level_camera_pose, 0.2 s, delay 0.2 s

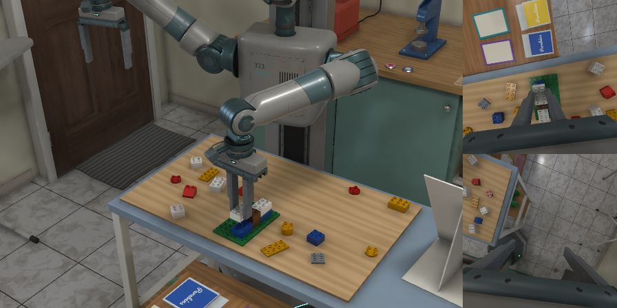R -392 739 1779, 0 100 0, -91 0 41, 128. L -5 925 1259, 0 100 0, -77 0 63, 30. Base. Camera 1009, -2 52 86, 100 3 0
R402685695500600500409500541128 L499731565500600500423500563030 B500500500

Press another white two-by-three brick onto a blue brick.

L499737565500600500423500563018
